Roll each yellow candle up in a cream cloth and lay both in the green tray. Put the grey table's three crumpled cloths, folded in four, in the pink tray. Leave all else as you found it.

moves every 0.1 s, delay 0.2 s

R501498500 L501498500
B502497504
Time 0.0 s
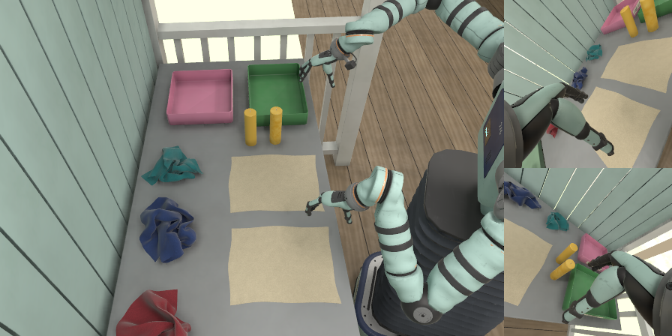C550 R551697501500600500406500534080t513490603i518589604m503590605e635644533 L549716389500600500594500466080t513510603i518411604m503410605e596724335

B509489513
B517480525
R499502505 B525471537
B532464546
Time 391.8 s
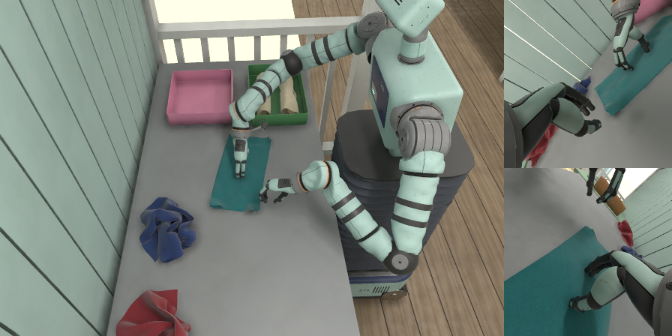C550 R491766471499600499485499401052t513507605i518571606m504572605e536716553 L514749426474596499595526485018t513476604i518445606m503445606e595737371

R501501501
Rm499500500
hold
Rt501501500m499501500
Rt500503500i500498500m500497500
Rt500508500i500492500m500492500
Rt500512500i500489500m500488500
Rt500512500i500488500m500488500
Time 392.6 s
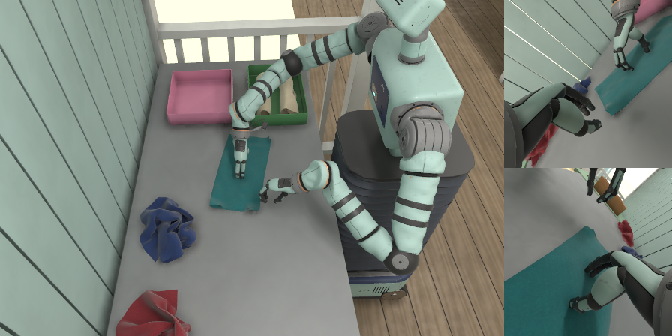C550 R491767471499600499485499401051t512507604i517571605m503570605e536716552 L514749426474596499595526485018t513476604i518445606m503445606e595737371

Rt501511500i500487500m500488500
Rt501511500i500494500m500495500
Rt501511500i500493500m500495500
Rt501508498i500492498m500496499
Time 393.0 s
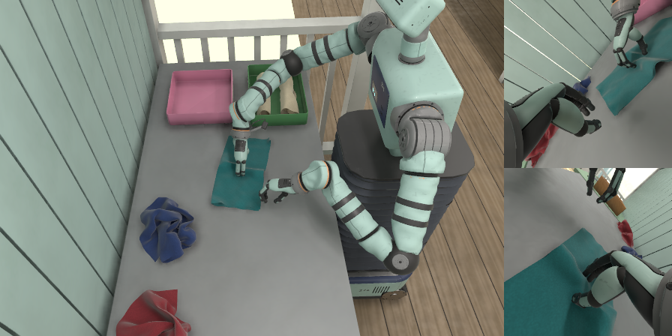C550 R491766471499600499485499401027t512516605i517557606m503556605e536716552 L514749426474596499595526485018t513476604i518445606m503445606e595737371

Rt502524492i499481494m501490497
Rt504535483i499474488m501485494
hold
Rt503520490i500484492m500493497
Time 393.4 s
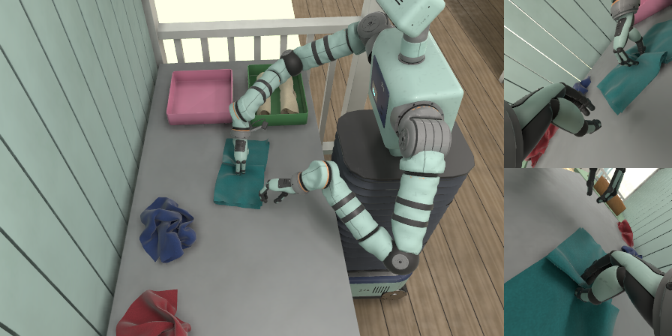C550 R491767471499600499485499401009t513527603i517548604m503551604e536716552 L514749426474596499595526485018t513476604i518445606m503445606e595737371

Rt502516493i500487494m500495498
Rt501511496i500489496m500496499
Rt500506498i499492498m500497500
Rt499503499i497494499
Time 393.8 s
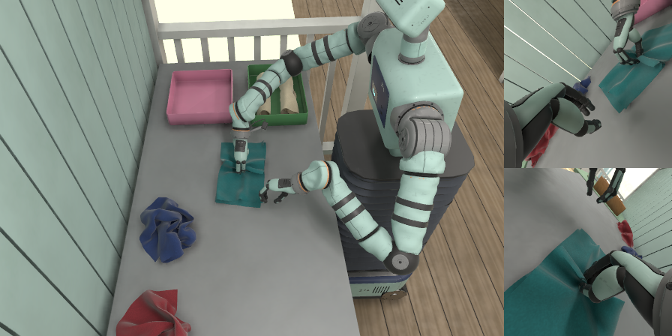C550 R491767471499600499485499401000t515533602i520545604m504546603e536716552 L514749426474596499595526485018t513476604i518445606m503445606e595737371

Rt499501500i498496499m500498500
Rt499500501i499497499m500499500
Rt499499501
Rt500498501i500499500m500500501
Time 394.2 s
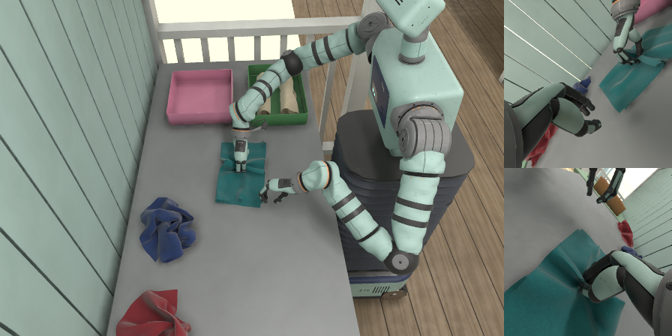C550 R491767470499600499485499401001t513531603i517544604m504545604e536716552 L514749426474596499595526485018t513476604i518445606m503445606e595737371

hold
Rt500498501
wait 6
Rt500498501
hold
hold
Ri500499500
hold
hold
Rt500502499i500497499m500498500
Rt500506498i500494498m500497499
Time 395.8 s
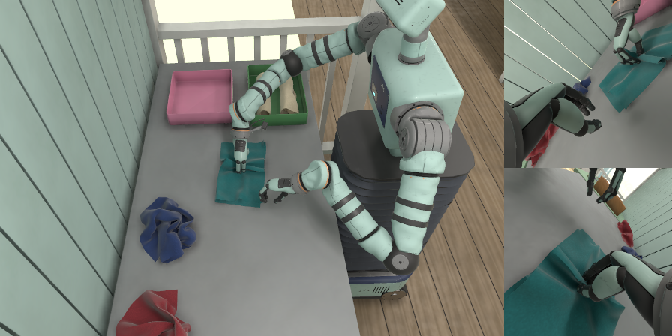C550 R491767470499600499485499401001t513530604i518543605m504544605e536716552 L514749426474596499595526485018t513476604i518445606m503445606e595737371

Rt501508497i500493498m500497499
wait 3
Rt500507498i499495498
hold
Rt500506498
Rt500506499i499496499
Rt500505499
hold
Rt500504499m500498500
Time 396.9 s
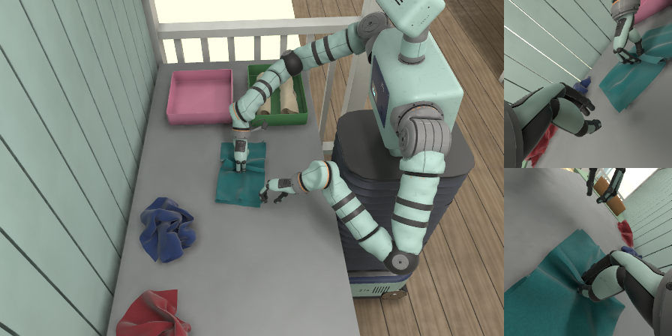C550 R491766470499600499485499401000t513530604i517543606m504543605e536716552 L514749426474596499595526485018t513476604i518445606m503445606e595737371

Rt500503499i500497499m500499500
Rt500502500
Ri500498499
Rt500502500
hold
Rt500501500
hold
R501500501
R501499501i500498500
R501497501
R501493501m500499500
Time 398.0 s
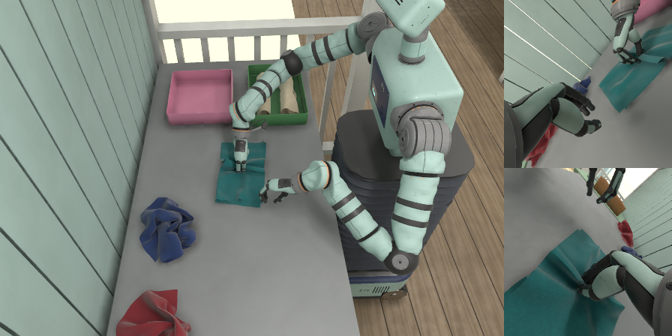C550 R491766470499600499485499401001t513530605i517543606m504543605e536716552 L514749426474596499595526485018t513476604i518445606m503445606e595737371

R501490501
R501489501
R501488501
R501487501
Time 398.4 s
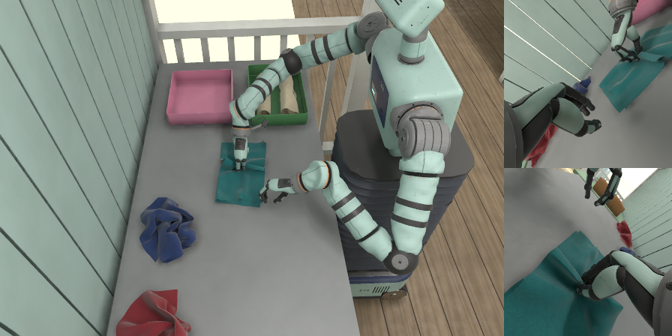C550 R491763471499600499485499401001t513529605i518543606m504543605e535714553 L514749426474596499595526485018t513476604i518445606m503445606e595737371

R501486500
R501485500
R501484501
R501483501
